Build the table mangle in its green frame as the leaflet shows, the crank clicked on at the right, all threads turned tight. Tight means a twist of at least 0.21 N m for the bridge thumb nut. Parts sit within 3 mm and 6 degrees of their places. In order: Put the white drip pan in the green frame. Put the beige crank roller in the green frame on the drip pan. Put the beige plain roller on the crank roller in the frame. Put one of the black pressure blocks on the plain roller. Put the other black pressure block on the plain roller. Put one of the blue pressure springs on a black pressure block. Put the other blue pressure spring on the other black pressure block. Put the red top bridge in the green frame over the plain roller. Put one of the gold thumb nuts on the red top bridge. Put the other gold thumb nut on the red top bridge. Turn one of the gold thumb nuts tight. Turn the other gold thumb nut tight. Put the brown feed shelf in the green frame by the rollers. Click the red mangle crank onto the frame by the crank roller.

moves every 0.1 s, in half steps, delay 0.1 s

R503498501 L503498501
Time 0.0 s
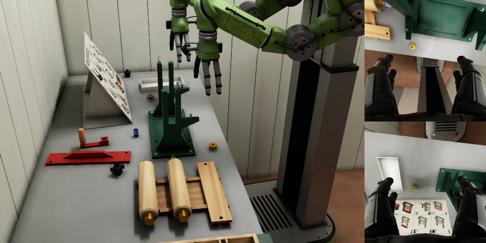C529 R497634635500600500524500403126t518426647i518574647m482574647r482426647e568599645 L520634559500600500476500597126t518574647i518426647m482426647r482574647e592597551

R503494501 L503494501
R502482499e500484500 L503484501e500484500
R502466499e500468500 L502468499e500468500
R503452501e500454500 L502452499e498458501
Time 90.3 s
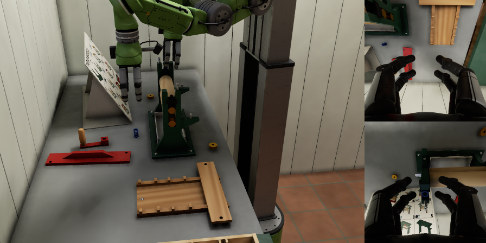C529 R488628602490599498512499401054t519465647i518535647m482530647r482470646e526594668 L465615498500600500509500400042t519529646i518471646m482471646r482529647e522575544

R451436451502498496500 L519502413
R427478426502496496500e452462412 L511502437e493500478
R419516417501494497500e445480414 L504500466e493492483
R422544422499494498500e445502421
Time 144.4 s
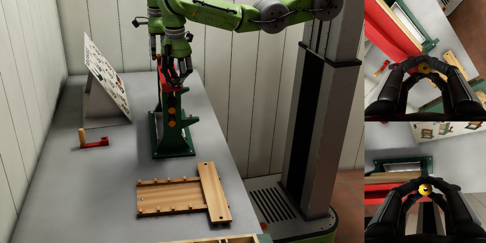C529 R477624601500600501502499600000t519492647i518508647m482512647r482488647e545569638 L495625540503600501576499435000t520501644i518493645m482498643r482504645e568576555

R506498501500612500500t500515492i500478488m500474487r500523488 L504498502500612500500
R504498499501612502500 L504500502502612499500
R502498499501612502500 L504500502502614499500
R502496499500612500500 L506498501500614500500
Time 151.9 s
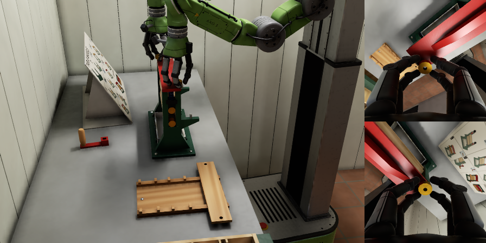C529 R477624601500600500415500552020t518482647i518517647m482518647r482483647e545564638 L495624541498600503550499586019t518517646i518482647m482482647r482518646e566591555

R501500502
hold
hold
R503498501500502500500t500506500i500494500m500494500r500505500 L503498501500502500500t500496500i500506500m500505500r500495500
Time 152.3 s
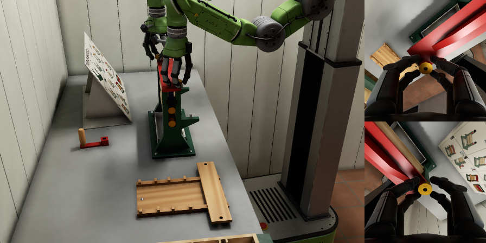C529 R477625601500600500415500552020t518482647i518517647m482518647r482483647e545565638 L495624540498600503550499586019t518517646i518482647m482482647r482518646e566591555

R503498501498504501500 L503498501500504500500
R503498501498506501500t500506500i500494500m500494500r500506500 L503498501500508500500t500496500i500506500m500505500r500495500
R502500503500512500500t500506500i500494500m500494500r500506500 L503498501500512500500t500496500i500506500m500505500r500499500
R502500503500522500500t500506500i500494500m500494500r500506500 L503498501500522500500t500496500i500506500m500505500r500501500
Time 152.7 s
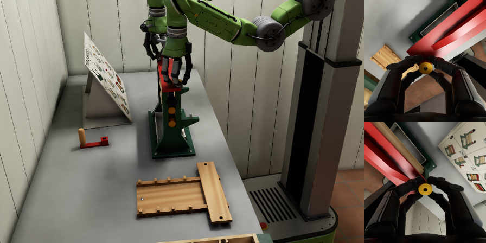C529 R477624601500600500417500555007t518489647i518512647m482512647r482487647e546565639 L495624540498600503554499584009t518513646i518488647m482487647r482514647e566590555

R501500502500536500500t500504499i500499499m500493499r500501499 L501500502500538500500t500496501i500506500m500506500
R503500501500568500500t500506497i500491496m500491496r500509496 L501500502500568500500t500496500i500505499m500500499
R503500501500596500500t500512493i500483491m500482490r500517491 L501498502500596500500t500495500r500499500
R503498501500608500500t500515492i500478489m500478488r500522489 L501498502500608500500t500496498i500506497m500506498r500494498
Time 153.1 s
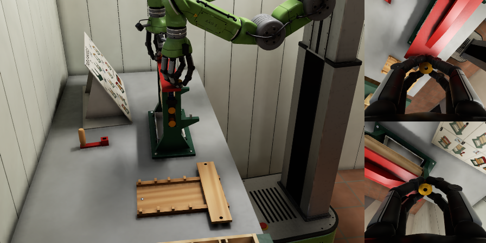C529 R477625601500600500444500583001t519492647i518509647m482510647r482490647e545566639 L495624540499600503582499557000t518508647i518493647m482491646r482516647e566589554

R503498501500612500500i500478488m500477487r500522488 L501498502500610500500t500491495i500514493m500515494r500485494
R503496501500614500500t499512494m500481490 L503498501500612500500t500486492i500522488m500523489r500478490
R503496501500612500500r500519490 L504498502501612502500t499485492i500524487m500523488r500478489
R503496501500612500500 L504496502501614502500m500519490r500481491
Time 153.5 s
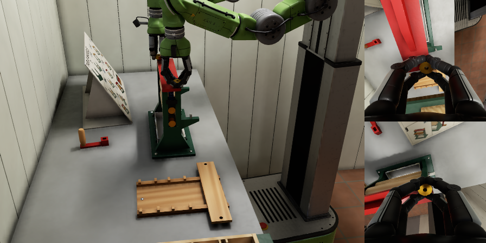C529 R477625601500600500523500597000t519495645i518506645m482505645r482493645e545571638 L495625540502600503598499479000t519506646i518495646m482497644r482509645e566585555

R503496501500612500500 L503496501500612500500
R503496501500614500500 L503496501500612500500i500521488
R501496502500612500500 L502496499500612500500t499490495
R500496500500612500500t499510495m500481490r500520490 L502496499498614501500
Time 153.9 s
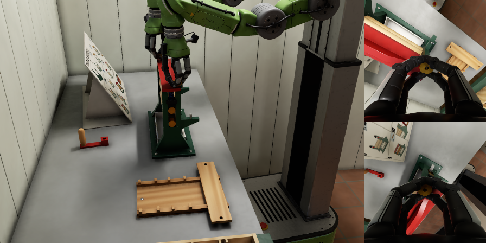C529 R478625601501600500592500540000t519498644i518503644m482505645r482493645e544576638 L495625541504600501541499409000t520502644i518497646m482498644r482510645e566580555

R500496500500612500500 L501496497498612501500
R500496500500612500500i500482490 L501496497498612501500
R500496500502612499500t499510495r500521489 L501496497498612501500
R500496500502612499500 L499496498498612501500
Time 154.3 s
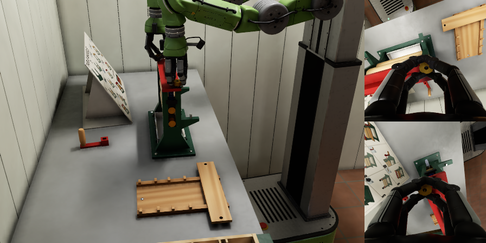C529 R478625601500600499595499469000t520498644i518504645m482505645r482493645e544579638 L495625541503600498470499405000t520501644i518495647m482498644r482509645e568577556

R500496500500614500500m500480489 L499496498500612500500
R501496502500614500500i500481489 L499496498498612501500
R501496502500612500500t498510494 L497496499498612501500
R501496502500612500500i500480489r500521489 L497496499498612501500
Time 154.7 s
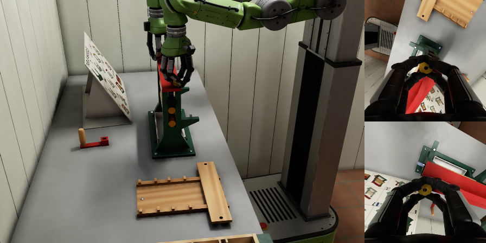C529 R478625601500600500541500409000t520499644i518504645m482505645r482494645e543583637 L496625541501600496410499457000t520501644i518495647m482497644r482509645e570574557

R501496502500612500500e496506498 L497496499501614502500
R501496502500612500500 L497496499501614502500e506476498
R501496502500612500500 L497496499499612503500
R501496502500612500500e496508498 L498496501499612503500e502500499
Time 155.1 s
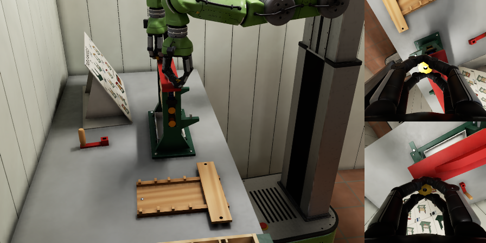C529 R477625601500600500461500408000t520499644i518504645m482504645r482494645e542585637 L495625540498600497407499538000t520500643i518494647m482499644r482507644e572570557

R503496501500612500500 L498496501501612502500
R504496502500612500500e499502498 L497496502500612500500e495506496
R504496502498614501500 L497496502500614500500
R503496501498612501500 L497496502501614502500
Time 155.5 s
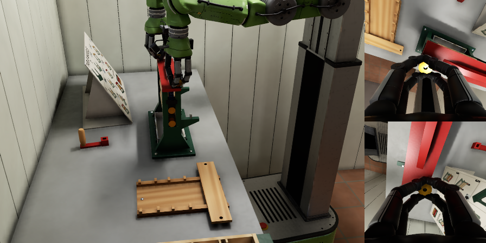C529 R477625601499600500403500477000t520499644i518504646m482503645r482495645e542587637 L495625540497600500475499597000t520500644i518494647m482499644r482507644e573570556

R503496501500606500500e497506499 L497496502501606502500e492496496
R503496501499574498500 L498496504501574502500
R503496501499538498500 L498496504500538500500
R503496501500514500500 L498496504500516500500
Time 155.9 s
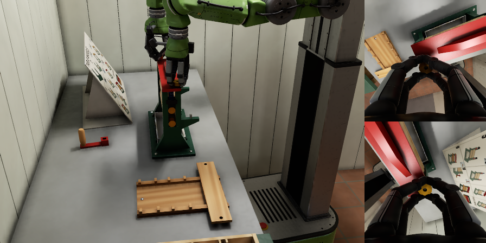C529 R477625601500600500405500530000t520499644i518504646m482503645r482495645e541588636 L495625540497600502529499596000t520500644i518494647m482500644r482507645e572570556

hold
R503496501500500500500
hold
L501498502500500500500
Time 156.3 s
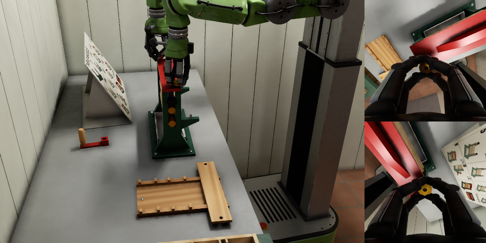C529 R477625601500600500406500535000t520499644i518504646m482503645r482495645e541589636 L495625540497600502533499594000t520501644i518495647m482500644r482508645e572569556

hold
hold
hold
Rm500482490 L503498501500500500500
hold
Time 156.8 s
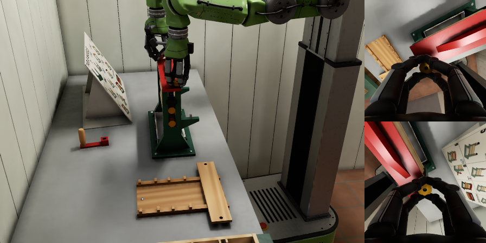C529 R477625601500600500406500535000t520499644i518504646m482503644r482494645e541588636 L495625540497600502534499594000t520501644i518495647m482500644r482508645e572569556

Ri500481489 Lt498492495i500522487m500514491r500484491
Rt499509495m500483490r500519489 Lt498493494i500521487m500513491r500485491
Rt499508495i500482489m500484490r500518489 Lm500512491
R503496501500496500500t499504496i500486491m500488492r500514491 L502496503500496500500t499497496i500515490m500508493r500488493
R503496501500492500500t499494499i500499497m500501498r500501497 L500494507500490500500t499506500i500501497m500495499r500499498
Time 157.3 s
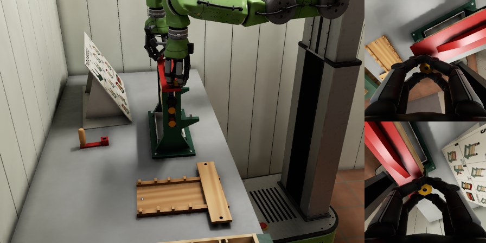C529 R477625601500600500406500534000t520499644i518504645m482503644r482494645e541588636 L495625540497600502534499594000t520502643i518496646m482501643r482509644e572569556

R504494499498482501500t499483502i500513502m500515502r500488501 L500494507500480500500t499516503i500486502m500482503r500510502
R504492499498470501500t499480503i500518503m500519503r500485502 L500492507501468502500t499519503i500482503m500479504r500514503
R503494501500446500500t499484503i500517503m500519503r500485503 L499494503501444502500t499517503i500482503m500481505r500513504
R501500502502414499500t499495501i500508501r500493501 L500500500500414500500t499506501i500491501m500488503r500506502
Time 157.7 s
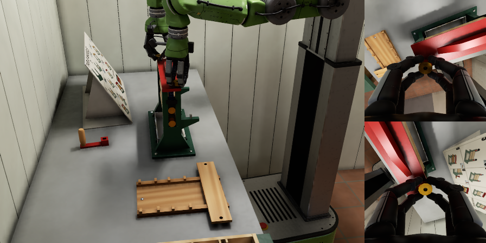C529 R478624601499600499402499522014t519484645i518514646m482514645r482485646e542588636 L495624540497600502521499598013t519516645i518486646m482487645r482516645e572570556

R500500500500394500500t499501500i500501500m500502500r500499500 L500500500500394500500t499500501i500498500m500498501r500500501
R501500502500388500500i500498500m500497500r500502500 L501498502500388500500t500497501i500502500m500503500r500498500
R504500502500388500500t500502501i500497500m500496500 L504498502500388500500i500503500
R504498502500388500500t500502501m500497500r500502500 L504498502500388500500t500498500m500504499r500498499
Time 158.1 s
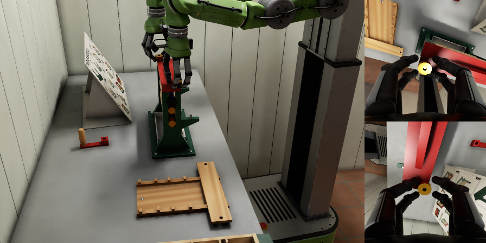C529 R477625601500600500417500444025t518480646i518521647m482521647r482479647e542585637 L495625540496600499443498582026t518521646i518479647m482479647r482520647e572575557

R504498502500388500500m500498500 L502498503500388500500t500498500
R501498502500388500500 L501498502499388498500i500501500
R501498502500388500500i500499499m500499500r500501500 L500498500499388498500m500501500r500499500
R501498502500388500500m500499500r500501500 L500500500500388500500i500501499
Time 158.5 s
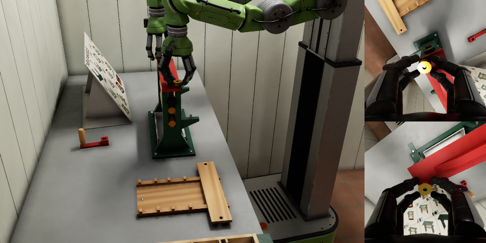C529 R478625601500600500475500403022t518481647i518519647m482519647r482481647e543583637 L495624540498600497403499523022t519519646i518481647m482481646r482519646e570577557

R503498501500388500500t500501500m500498500r500502500 L501498502500388500500t500499500i500502499m500501500r500499500
R503498501500388500500m500499500e501478502 L504498502500388500500
R503498501500388500500r500501500 L503498501500388500500
R504498502500388500500 L503498501500388500500
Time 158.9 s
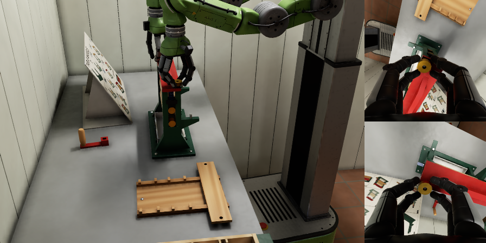C529 R477624601501600500555500417020t518482647i518518646m482518647r482482647e543579637 L495624540501600497417499444020t519518646i518482646m482482646r482518646e568580557

R501500502498388501500 L503498501500388500500
R501498502498388501500 L501498502500388500500
R503498501500388500500 L501500502500388500500
R503498501501388502500 L502498499500388500500
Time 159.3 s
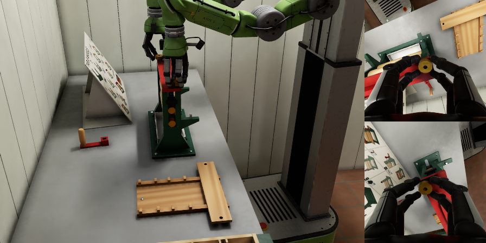C529 R477625601501600500599499484020t518482647i518518646m482518646r482483647e544575638 L495624540503600499486499401019t519518646i518483646m482482646r482518646e566583556

R503498501500388500500e501474502 L502498499500388500500
R503498501500388500500 L503498501500388500500
R501498502500388500500 L503498501500388500500
R504500502500388500500 L503498501500388500500
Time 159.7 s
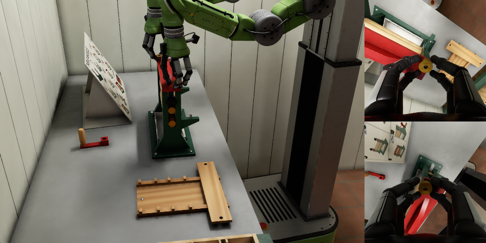C529 R477624601501600501578499562020t518482647i518518646m482518646r482483647e545570638 L495624540503600501564499423019t519518646i518483646m482482646r482518646e565586555

R503498501498388501500 L503498501500388500500
R503498501498388501500 L504498502500388500500
R502498503500388500500 L504498502500388500500
R502498503500388500500 L503498501500388500500
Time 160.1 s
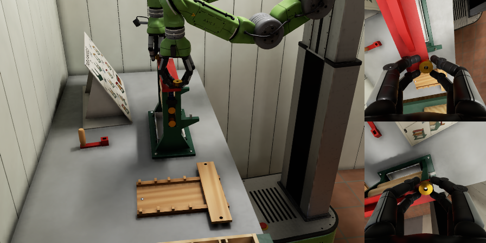C529 R477625601500600500507500600020t518482647i518518646m482518646r482483647e545567638 L495624540502600503600499495019t519518646i518483646m482482646r482518646e565588554

R501498502500388500500 L503498501500390500500
R503498501500388500500e497492499 L501498502501388502500
R503498501498410501500 L501498502501410502500
R501498502498446501500 L503498501500444500500
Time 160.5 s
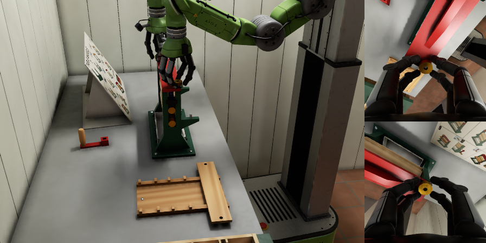C529 R477625601500600501431500572020t518482647i518518646m482518646r482483647e545564638 L495624540498600504571499570019t519518646i518483646m482482646r482518646e566590554

R501498502500474500500 L503496501500474500500
hold
hold
Rr500501500
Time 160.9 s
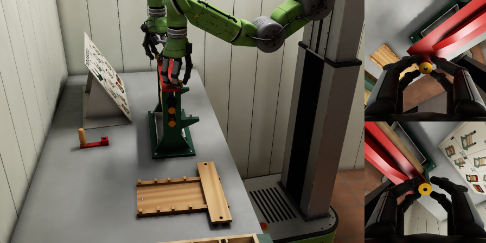C529 R477624601500600500414500552020t518482647i518518646m482518646r482483647e545564639 L495624540498600503550498586019t519518646i518483646m482482646r482518646e566591554

R503498501500502500500t500505500i500496500m500495500r500505500 L503498501500502500500t500495500i500505500m500504500r500496500
R503498501500506500500 L504498502500504500500
R502498503500508500500t500505500i500496500m500495500r500505500 L504498502500508500500t500495500m500504500r500496500
R502498503500512500500t500505500i500495500m500495500r500506500 L501498502498512501500t500495500i500505500m500504500r500496500
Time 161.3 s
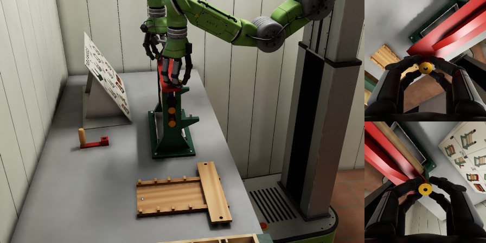C529 R477624601500600500416500554012t518487647i518515646m482514647r482486647e545564638 L495624540498600503552498585011t519513646i518486646m482485646r482515646e566591554

R503498501500522500500t500505500m500495500r500506500 L501498502498522501500t500495500i500505500m500504500r500496500
R503500501500536500500t500505500i500495500m500495500r500501499 L503498501500538500500t500495500i500505500m500504500r500501500
R501500502500566500500t500501499i500498499m500498499r500503498 L503500501500568500500t500495500i500505500m500499500
R501500502500596500500t500506497i500491496m500489495r500511495 L500500500500596500500t500501500i500505500m500499500
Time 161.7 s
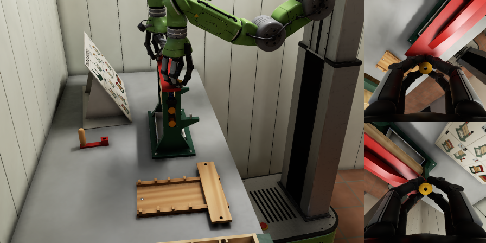C529 R478624601500600500430500571005t518491647i518511647m482511647r482489647e545564638 L495624540498600504570499571000t519508647i518491647m482489647r482515647e566590554

R501500502500610500500t500512494i500484492m500483491r500519492 L500498500500608500500t500496498i500507497m500508497r500490497
R501498502500612500500t500516492i500479490m500477488r500523489 L503498501500610500500t500489494i500516491m500518492r500480492
R501498502501612502500i500480490r500522489 L503498501500612500500t500484492i500522487m500524488r500475488
R503496501501612502500i500483491m500482490 L503498501500612500500i500521488m500521489r500478489
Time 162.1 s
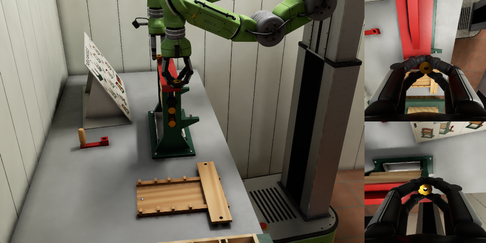C529 R477625601500600500512500599000t519495645i518506644m482506645r482494645e545570638 L495625540502600504599499489000t519506646i518494646m482496644r482509645e566585554

R503496501500612500500t499512494i500482491m500481490r500520489 L501496502500612500500m500516492
R501496502500612500500 L501496502498612501500t499486493
R501496502500612500500 L501496502498612501500
R503496501501612502500t499510495r500521489 L502496499500612500500
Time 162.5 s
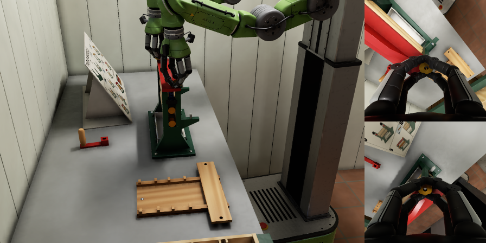C529 R477625601501600500575499566000t519497644i518505644m482506645r482494645e544573638 L495625541504600501567499426000t520501644i518495645m482497643r482509645e566582555

R503496501501612502500 L502496499500612500500t498491495
R502496499500612500500 L500496500500612500500
R500496500500614500500m500481490 L500496500500614500500
R501496502500612500500e493508497 L500496500501614502500
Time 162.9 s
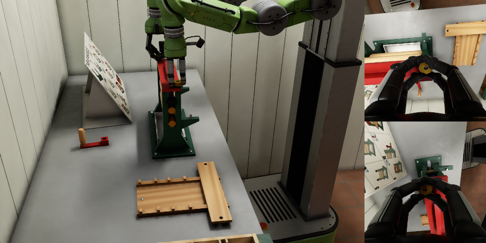C529 R478625601500600500599500489000t519498644i518505644m482506645r482494645e544577638 L495625541504600499491499400000t520500644i518494646m482497644r482508645e567578556

R503496501500612500500 L499496498501612502500
R503496501500612500500 L499496498498612501500
R501496502500614500500 L500496500498612501500
R501496502500612500500 L498496501499612503500
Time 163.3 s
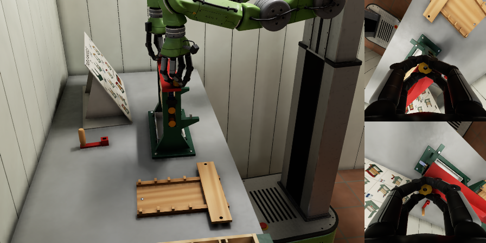C529 R477625601500600500550500413000t520498644i518505644m482506645r482494645e543581638 L495625540501600496414499448000t520499643i518493646m482496644r482508645e570574557

R501496502500612500500 L498496501501612502500
R503496501499612498500 L500496500500612500500r500482491
R503496501499612498500 L498496501498612501500
R503496501500612500500 L498496501499614503500
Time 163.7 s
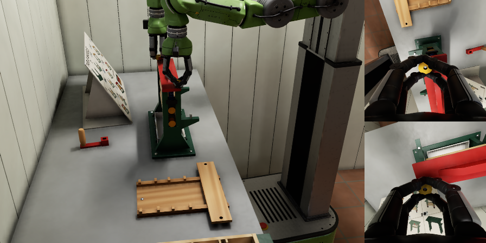C529 R477625601500600500480500402000t520498644i518505644m482504644r482495645e543584637 L495625540499600497402500518000t520499643i518493646m482496644r482508645e571572557

R503496501500612500500 L498496501501612502500
R503496501499612498500e495506496 L498496501501612502500e498496497
R503496501499614498500 L498496501500614500500
R503496501500612500500e496500498 L498496501500612500500e493500497
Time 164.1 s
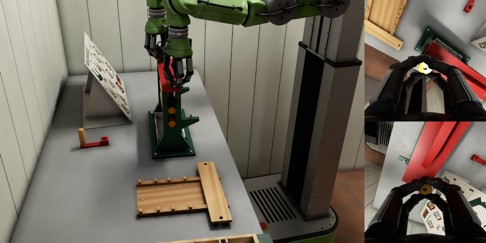C529 R477625601500600500414500448000t520498644i518505644m482504644r482496645e542586637 L495625540497600499447499585000t520499643i518493646m482496644r482508645e573570557

R503496501500612500500 L498496501501612502500
R503496501498606501500 L498496501501606502500
R503496501498574501500 L499496503501574502500e493498497
R503496501500538500500e497498499 L499496503501540502500
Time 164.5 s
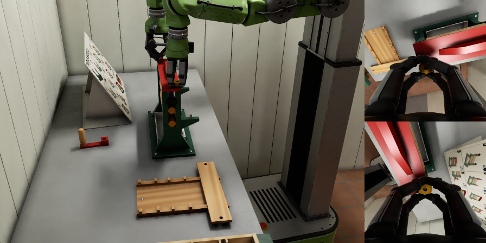C529 R477625601500600500403500524000t520498644i518505644m482504644r482496645e542588636 L495625540497600502522499598000t520500643i518494646m482496644r482508645e572569556

R503496501500516500500 Le494506499
hold
hold
L499496503500500500500
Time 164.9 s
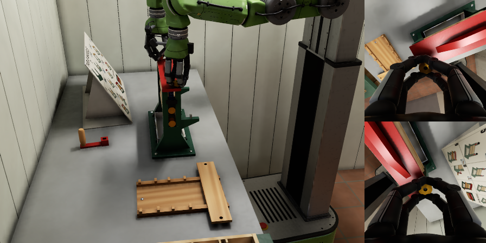C529 R477625601500600500406500535000t520498644i518505644m482504644r482496645e541588636 L495625540497600503533498595000t520500643i518494646m482496644r482508645e572570556

hold
hold
L503498501500500500500
hold
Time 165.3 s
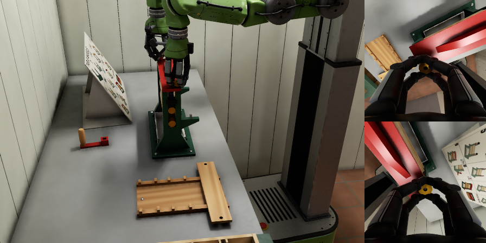C529 R477625601500600500406500535000t520498644i518505644m482504644r482496645e541588636 L495625540498600502533498594000t520500644i518494646m482496644r482508645e572570556

hold
hold
R503496501500494500500t499510495i500483491m500482491 L499498503500494500500
R503496501500488500500t499505497i500487493m500487493r500515492 L499496503501488502500t499496497i500515491m500511494r500486493
R501496502500478500500t499494501i500500499m500501499r500500498 L499496503499476503500t499507500i500501497m500499499r500498498
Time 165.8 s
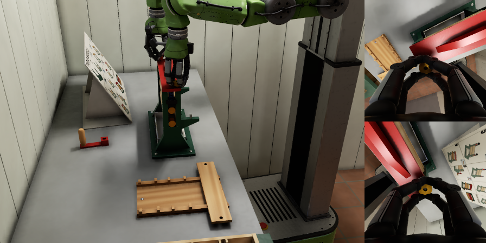C529 R477625601500600500406500533000t520499644i518505645m482504644r482496645e541588636 L495625540498600502532498595000t520501644i518494646m482496644r482508645e572570556

R503496501500464500500t499484503i500511502m500513502r500488501 L501496504498462501500t499516502i500489501m500488502r500508501
R503496501500432500500t499482502i500514502m500516502r500486501 L501494504500432500500t499518503i500484503m500486503r500510502
R503496501498402501500t499485502i500514502m500517503r500486502 L499496503500404500500t499515503i500485503m500486503r500511502
R501500502500390500500t499494501i500507501m500511502r500493501 L499500503500390500500t499505501i500492501r500508501
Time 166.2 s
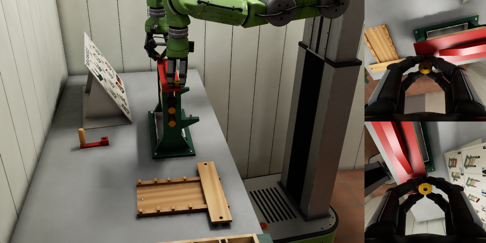C529 R478625601500600500400500504012t519485646i518513646m482512645r482487646e542587636 L495624540497600501502499600012t519515645i518487646m482487645r482513646e572571556

R501500502500388500500t499500500i500501500m500502500r500498500 L501500502500386500500i500498500m500498500r500502500
R501498502500388500500t500503500m500498500r500501500 L501498502500386500500t500498500i500501500m500501500r500499500
R503498501500388500500i500498500r500502500 L504498502500388500500t500498500i500502500m500502500
R503498501500388500500m500497500 L504498502498388501500m500502500
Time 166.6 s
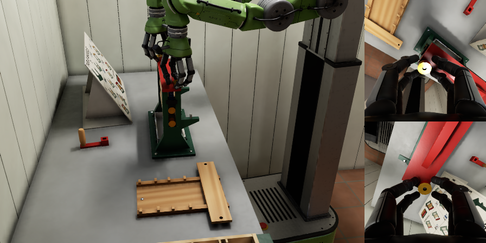C529 R477625601500600500429500430023t518480647i518519647m482521647r482480647e542585637 L495625540497600499428499570024t518520646i518480647m482480647r482519647e571575557

R504498502500388500500t500501500 L503498501498388501500t500499500i500502499r500499500
R502500503500388500500i500499500r500501500 L501498502500388500500t500499500
R501498502500388500500 L501498502502388499500i500501500
R501498502500388500500e503476501 L501498502500388500500
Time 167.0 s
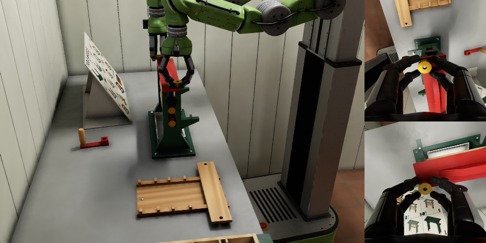C529 R477625601500600499504499400020t518482647i518518647m482518647r482482647e543582637 L495625540499600496400498494020t518518646i518482646m482482647r482518647e570579557

R503498501500388500500 L500500500500388500500
R503498501500388500500 L503500501500388500500
R503500501501388502500 L503498501500388500500
R503498501498388501500 L501496502500388500500
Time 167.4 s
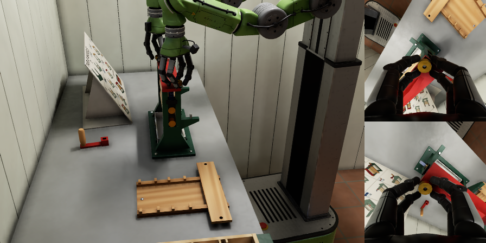C529 R477625601501600500576499436019t518482647i518518647m482518647r482482647e544577638 L495625540502600497437499422019t518518646i518482647m482482647r482518647e567581556

R503498501500388500500e498494501 L503498501500388500500e488504496
R501498502500388500500e496502498 L503498501500388500500e492496496
R501498502500388500500e496504498 L503500501500388500500e495494496
R503498501500388500500 L503500501500388500500
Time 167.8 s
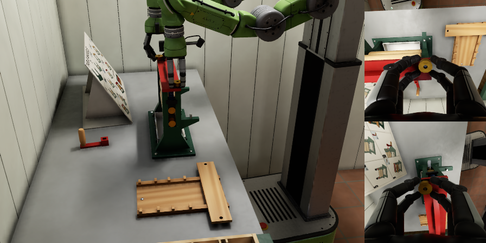C529 R477625601501600500597499523019t518482647i518518647m482518647r482482647e544576638 L495625541504600500525499403019t518518646i518482647m482482647r482518647e566582555

R503498501498388501500 L503498501500388500500
R503498501498388501500 L502496499500388500500
R502498503500388500500 L503498501500388500500
R503498501500388500500 L501498502500388500500
